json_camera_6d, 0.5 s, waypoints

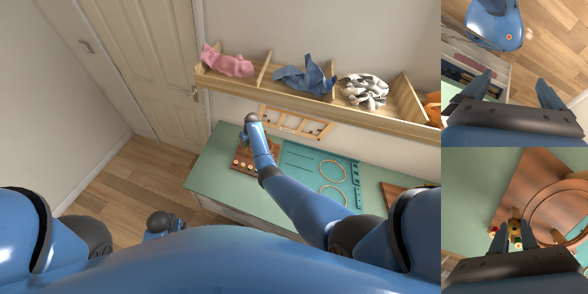R 162 -15 932, 0 55 84, 95 -25 17, 27. L -212 381 693, 0 55 84, -100 0 0, 94. Base. Camera 1735, 0 -55 -84
{"right": {"position": [0.162, -0.015, 0.932], "rotation": [-0.302, -0.797, 0.523, 0.953, -0.251, 0.169], "gripper": 0.027}, "left": {"position": [-0.212, 0.381, 0.693], "rotation": [0.002, 0.837, -0.548, -1.000, 0.001, -0.001], "gripper": 0.094}, "base": [0.000, 0.000, 0.000]}

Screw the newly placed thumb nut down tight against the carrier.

{"right": {"position": [0.162, -0.015, 0.932], "rotation": [-0.899, -0.366, 0.243, 0.439, -0.750, 0.495], "gripper": 0.036}, "left": {"position": [-0.212, 0.381, 0.693], "rotation": [0.002, 0.837, -0.548, -1.000, 0.001, -0.001], "gripper": 0.094}, "base": [0.000, 0.000, 0.000]}
